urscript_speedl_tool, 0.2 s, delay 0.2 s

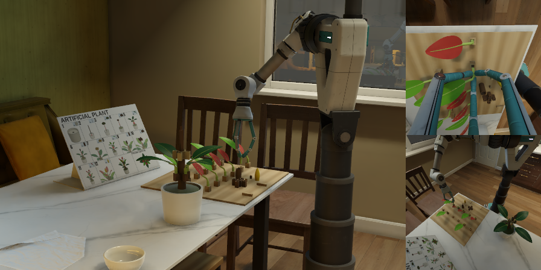R 164 616 2369, -4 97 -23, 52 -17 -83, 4, tips 0 -8 199, 8 5 199, -7 5 199. Base. Camera 698, 0 22 98, 100 -1 0

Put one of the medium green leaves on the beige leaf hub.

speedl(in_tool([-0.061, 0.090, -0.049, 0.06, 0.03, -0.34]), a=5)
rq_move(255)
set_thumb([0.000, 0.000, 0.000])
set_index([0.000, 0.000, 0.000])
set_middle([0.006, 0.000, -0.004])
set_base([0.000, 0.000, 0.00])
